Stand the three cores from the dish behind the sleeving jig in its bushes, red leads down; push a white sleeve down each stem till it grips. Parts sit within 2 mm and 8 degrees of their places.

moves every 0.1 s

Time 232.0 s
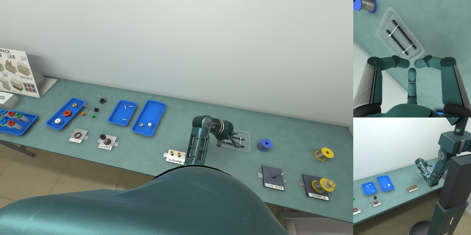C556 R560677338530594517405530502013t500485636i513507636m487507636e509644267

R515511512502515512500
R515511512502515511500
R515513511501514511500
R515515511500514511500
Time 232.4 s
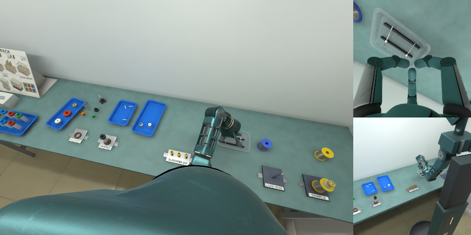C557 R566683343516598513404513524013t500485636i513507636m487507636e516639278

R512520509496511511500
R508523507492508511500
R504520504492504508500
R502514502494501505500
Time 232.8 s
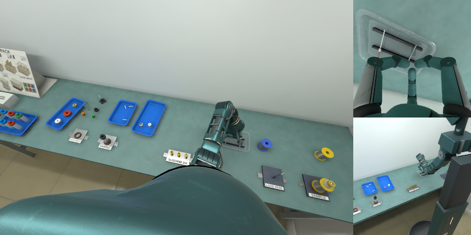C557 R569692346502600503407501536013t500485636i513507636m487507636e524631290

R500508499
R499502499499500501500
hold
hold
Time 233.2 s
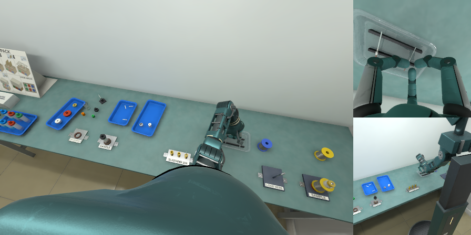C556 R570694346500600500407500536013t500485636i513507636m487507636e525629292

hold
hold
hold
R500506500
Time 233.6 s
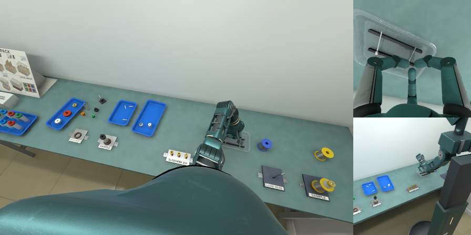C557 R569694345500600500407500536013t500485636i513507636m487507636e525630292

R501512499500499500500
R501514499
R500513500
R500510500
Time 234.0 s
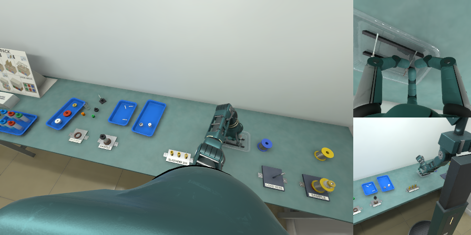C557 R570699345500600500406500535013t500485636i513507636m487507636e526629293

R500507500
R500504500
hold
hold
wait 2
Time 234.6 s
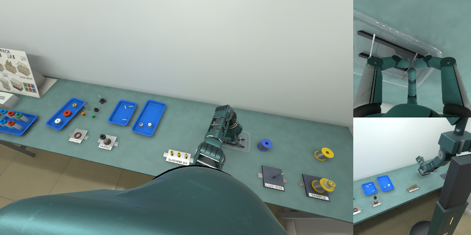C557 R570701345500600500406500535013t500485636i513507636m487507636e526629293

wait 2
Rt500505500i496498500m504498500
hold
Ri496498500m504498500
Rt500504500i496497500m504498500
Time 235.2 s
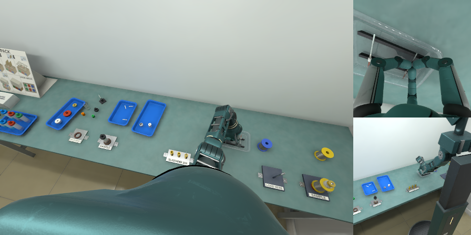C557 R570701345500600500406500535004t500490636i509505636m491505636e526629293

Rt500504500i496497500m504498500
Rt500502500i496497500m504497500
Ri498499498m502499498
Rt500502498i496498496m504498496
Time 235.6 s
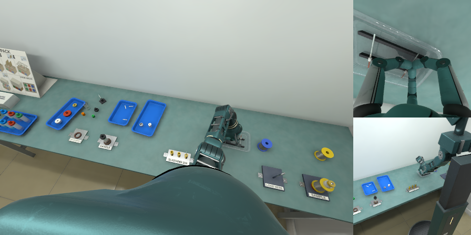C556 R570701345500600500406500535001t500491637i507504637m492504637e526629293

Rt500504497i495497495m505497495
Rt500503498i496497496m504498496
Rt500503498
Ri495497496m505497496
hold
R500497500
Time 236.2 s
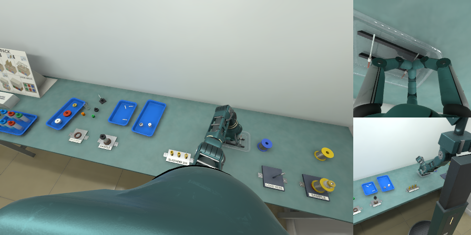C557 R570701345500600500406500535001t500491636i507504637m492504637e526629293

R500493500
R500487500
R500481500
R495476500500497498500
